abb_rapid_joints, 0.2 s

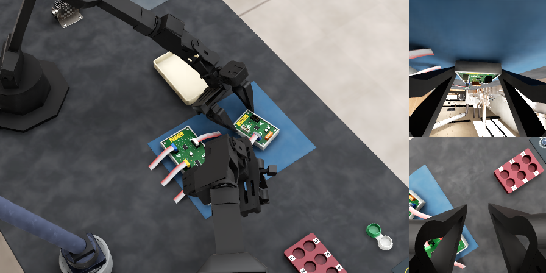R joints 62 22 84 -24 73 -84, 352 -99 112, 37 -16 -92, -46 -89 -3, 32. L joints 32 26 108 77 27 -105, 451 120 21, 24 -68 -69, 94 33 1, 59. Camera -41 -591 1293, 26 47 -84, 85 -52 -3
T_ROB_R: MoveAbsJ [61.6,22.5,83.8,-24.5,73.1,-83.9], vmax, fine, tool0;
T_ROB_R: g_MoveTo 32.0;
T_ROB_L: MoveAbsJ [31.8,26.2,107.8,76.7,27.5,-104.5], vmax, fine, tool0;
T_ROB_L: g_MoveTo 59.4;

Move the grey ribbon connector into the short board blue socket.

T_ROB_L: MoveAbsJ [31.7,25.3,109.8,78.9,26.0,-105.1], vmax, fine, tool0;
T_ROB_L: g_MoveTo 49.3;
